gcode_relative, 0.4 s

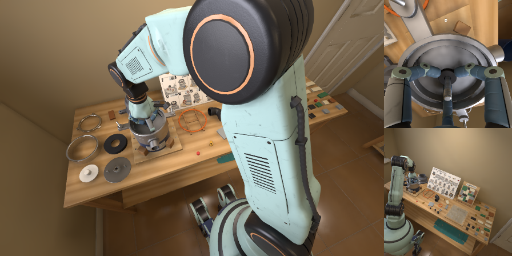R 440 194 134, 0 1 -100, -56 83 1, 29, tips 0 -23 132, 20 10 132, -20 10 132. Base. Camera 42 180 637, 50 -23 -83, -42 -91 0

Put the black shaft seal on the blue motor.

G91 G1 X0.1 Y0.1 Z1.3 A0.0 B0.0 C0.0 S38.0
M100 (thumb) 0.0 -6.2 1.0
M100 (index) 5.4 3.7 1.2
M100 (middle) -6.3 4.0 1.9
